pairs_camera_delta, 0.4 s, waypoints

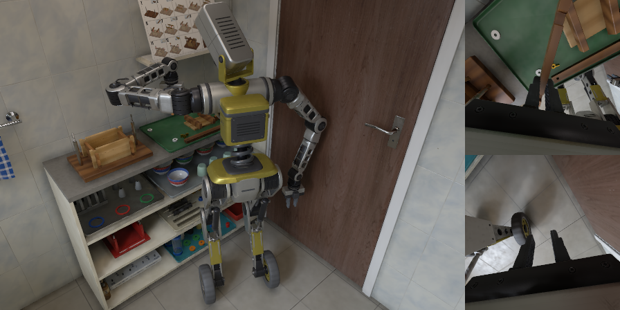R 324 272 1913, 0 83 55, 96 -15 22, 30. L -291 -245 1731, 1 83 55, 100 4 -6, 11. Base. Camera 1743, 0 -84 -55

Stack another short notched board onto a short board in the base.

R: position x=+0 y=+0 z=+0 | L: position x=-105 y=+13 z=-104 rotation rx=-0.6 ry=-17.1 rz=-11.3 grip=-11
